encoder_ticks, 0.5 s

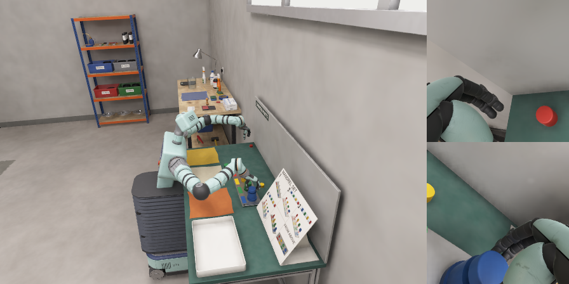R joints 58 92 -29 118 95 -90 85, 546 -351 88, -1 1 -100, 98 -20 -1, 38, tips 12 12 104, 18 62 105, 3 63 105. L joints 94 70 -65 85 93 -110 116, 667 350 94, 0 0 -100, -70 -72 0, 48, tips 13 -9 105, 17 -70 105, 4 -70 105. Torso joints 124. Base. Camera 189 -1733 1131, 8 89 -45, 99 -12 -4
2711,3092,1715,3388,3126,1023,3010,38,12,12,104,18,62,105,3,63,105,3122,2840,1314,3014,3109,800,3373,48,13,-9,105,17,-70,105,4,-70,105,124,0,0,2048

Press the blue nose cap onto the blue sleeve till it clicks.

2699,3091,1714,3391,3112,1035,3010,22,16,42,96,17,42,99,4,52,102,3122,2840,1314,3014,3109,800,3373,48,13,-9,105,17,-70,105,4,-69,105,124,0,0,2048
